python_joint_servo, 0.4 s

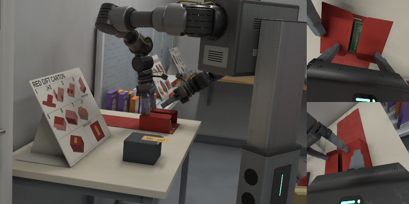R joints 64 26 -111 113 -1 -44 101, 472 24 84, 48 63 -61, 58 -75 -32, 0. L joints 89 22 -117 104 -56 5 28, 438 129 81, -19 -16 -97, -61 79 -2, 106. Torso joints 849. Base. Camera -1063 1398 506, 75 -64 -20, -64 -77 7
right.servo_j([1.126, 0.446, -1.934, 1.973, -0.011, -0.768, 1.755])
right.gripper.move(0.000)
left.servo_j([1.554, 0.385, -2.035, 1.810, -0.985, 0.091, 0.482])
left.gripper.move(0.106)
torso.move(0.849)
base.move(0.000, 0.000, 0.000)

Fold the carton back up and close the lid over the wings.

right.servo_j([1.153, 0.332, -1.961, 2.014, -0.060, -0.965, 1.706])
left.servo_j([1.553, 0.364, -2.039, 1.793, -0.999, 0.097, 0.490])
